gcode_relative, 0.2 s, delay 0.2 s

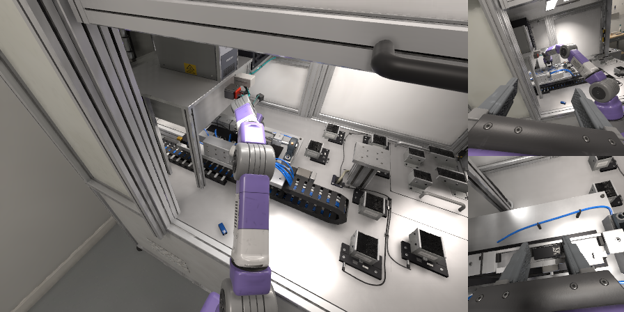R 290 -810 262, 0 -64 -77, -100 1 0, 55. L 299 107 514, -2 -100 -7, -91 4 -41, 94. Camera 8 -72 825, 34 -63 -70, -88 -47 0

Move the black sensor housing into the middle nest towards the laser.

T1 G91 G1 X-0.4 Y0.8 Z2.4 A0.0 B0.0 C0.0 S66.0
